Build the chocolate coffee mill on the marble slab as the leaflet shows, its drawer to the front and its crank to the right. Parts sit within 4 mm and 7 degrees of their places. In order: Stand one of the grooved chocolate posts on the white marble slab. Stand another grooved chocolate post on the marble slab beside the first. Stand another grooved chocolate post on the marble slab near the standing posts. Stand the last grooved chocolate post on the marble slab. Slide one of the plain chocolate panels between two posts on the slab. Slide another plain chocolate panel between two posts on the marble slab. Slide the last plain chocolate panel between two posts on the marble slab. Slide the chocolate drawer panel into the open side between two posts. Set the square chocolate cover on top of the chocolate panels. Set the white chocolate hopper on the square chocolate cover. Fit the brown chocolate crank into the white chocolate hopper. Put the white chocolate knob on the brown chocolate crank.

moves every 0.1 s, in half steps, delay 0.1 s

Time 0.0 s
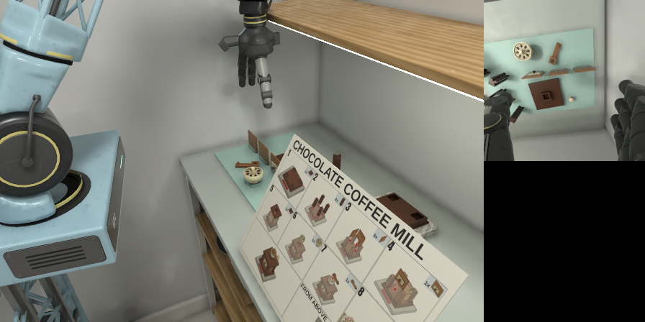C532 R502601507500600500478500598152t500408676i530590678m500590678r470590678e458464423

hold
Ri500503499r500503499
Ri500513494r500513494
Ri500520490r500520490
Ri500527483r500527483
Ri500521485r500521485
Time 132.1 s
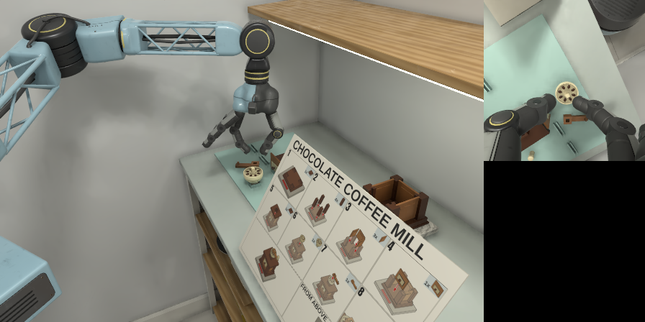C532 R496627467492599488401493514024t500475676i530624657m500523678r470625657e386551466

R496506506473474504500
R502504508473476504500
R506504508472476502500
R509504509473474499500
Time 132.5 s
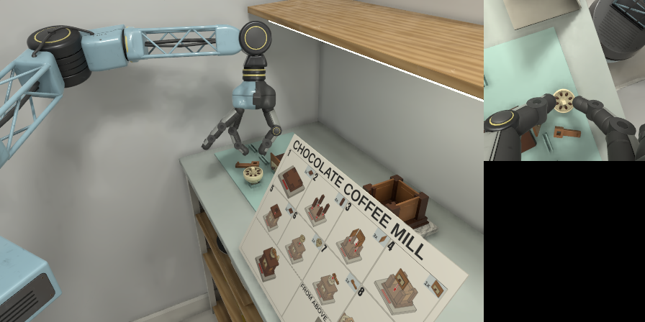C532 R496628468494594468400493497024t500475676i530624657m500523678r470625657e386558468

R512504508472474497500
R518504510472474497500e502552508
R520506511472476497500
R525508515474476496500
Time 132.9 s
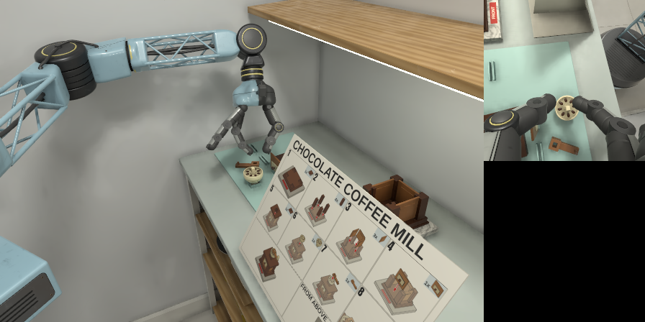C532 R499629470503586449402491480024t500475676i530624657m500523678r470625657e386567469

R530508517475476498500
R538510525477478502500
R546512528480482505500
R547512531486490508500
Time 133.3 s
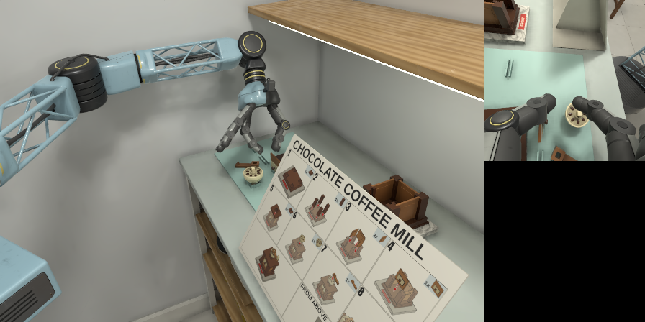C532 R506631474512576436407486466024t500475676i530624657m500523678r470625657e390576469

R544510528493496510500
R530506517499498507500
hold
hold
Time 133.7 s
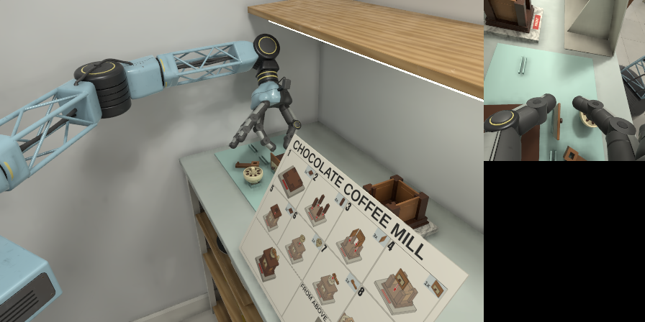C532 R513632479510573433409479463024t500475676i530624657m500523678r470625657e406579466

hold
R498520505500498500500
R496538511497498499500
R495548513497498499500
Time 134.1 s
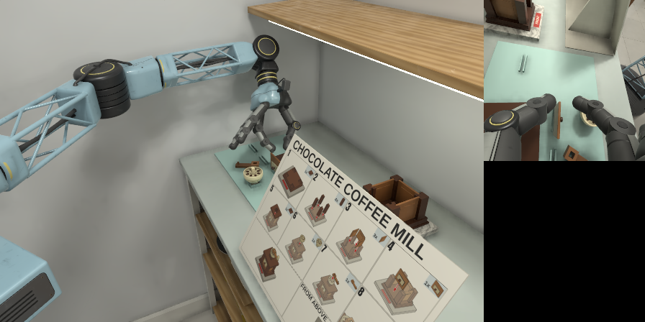C532 R513635479511573433410479463024t500475676i530624657m500523678r470625657e406579466

R496546511497498499500
R495542509497498499500
R497538508497498499500
R500522504
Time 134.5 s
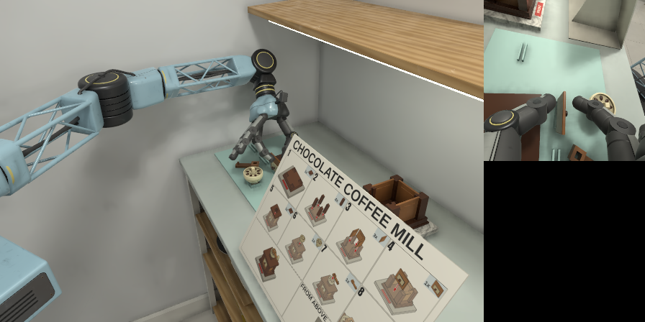C532 R512644482512571431410479462024t500475676i530624657m500523678r470625657e406585466

hold
hold
Rt500501500m500499500
Rt500504500m500496500
hold
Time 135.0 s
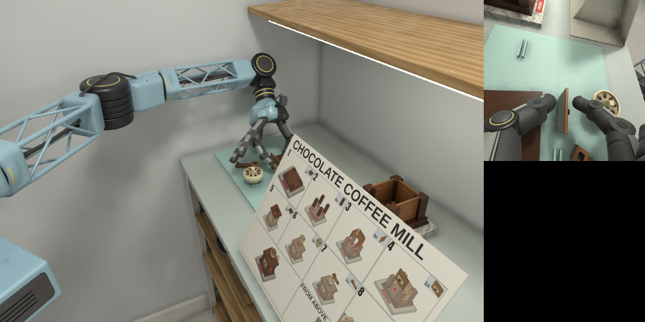C532 R512646482513571431410479462024t500475676i530624657m500523678r470625657e407587466

Rt500504500m500496500
Rt500504500m500496500
Rt500504500m500496500
Rt500504500m500496500
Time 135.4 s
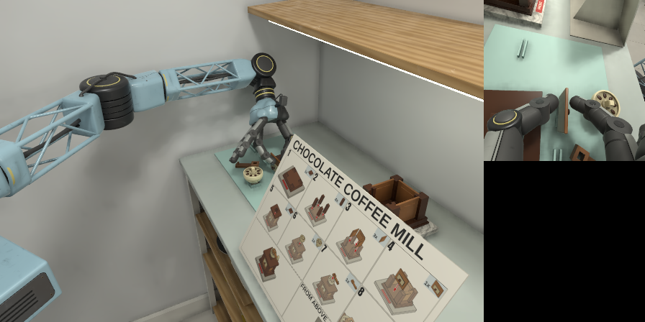C532 R512646482513571431410479462014t500480675i530624657m500518678r470625657e407587466

Rt500504500m500495500
Rt500504500m500495500
Rt500504500m500495500
Rt500504500m500495500
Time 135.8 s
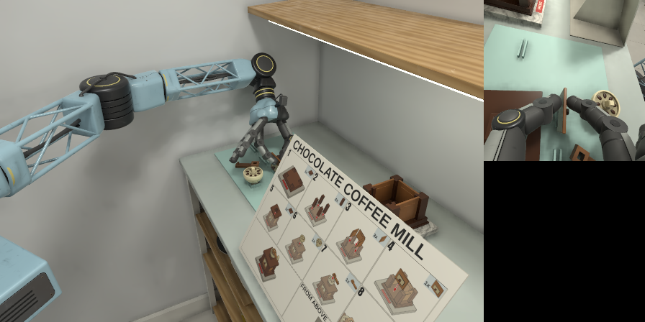C532 R512646482513571431410479462004t500484675i530624657m500512678r470625657e407587466

Rt500501500m500497499
Rt500505498i500496504m500491496r500496504
Rt500509495i500493506m500485492r500493506
Rt500510495i500493506m500484492r500493506
